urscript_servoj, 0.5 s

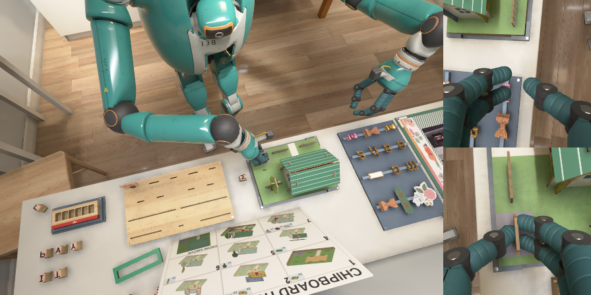R joints 52 36 -40 96 63 -75 68, 503 -46 857, 20 46 -87, 96 -28 7, 0, tips 0 -8 145, 12 6 146, -12 6 146. L joints 53 50 -19 83 79 -96 14, 539 256 951, 10 -41 -91, -96 21 -20, 11, tips 0 15 145, 12 -13 147, -12 -13 147. Torso joints 483. Base. Camera 657 -251 1524, -33 14 -93, 47 88 -3
servoj([0.9061, 0.6197, -0.7060, 1.6776, 1.0934, -1.3025, 1.1899]) # right
rq_move(255) # right
set_thumb([0.000, -0.008, 0.145]) # right
set_index([0.012, 0.006, 0.146]) # right
set_middle([-0.012, 0.006, 0.146]) # right
servoj([0.9331, 0.8681, -0.3334, 1.4433, 1.3857, -1.6813, 0.2416]) # left
rq_move(232) # left
set_thumb([0.000, 0.015, 0.145]) # left
set_index([0.012, -0.013, 0.147]) # left
set_middle([-0.012, -0.013, 0.147]) # left
set_torso([0.483])
set_base([0.000, 0.000, 0.0000])

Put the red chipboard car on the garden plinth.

servoj([0.8909, 0.6120, -0.7148, 1.6618, 1.0804, -1.2819, 1.1757]) # right
set_thumb([0.000, 0.006, 0.137]) # right
set_index([0.012, -0.005, 0.140]) # right
set_middle([-0.012, -0.007, 0.140]) # right
set_thumb([0.000, 0.014, 0.145]) # left
set_index([0.012, -0.014, 0.147]) # left
set_middle([-0.012, -0.014, 0.147]) # left
set_base([0.000, 0.000, -0.0001])
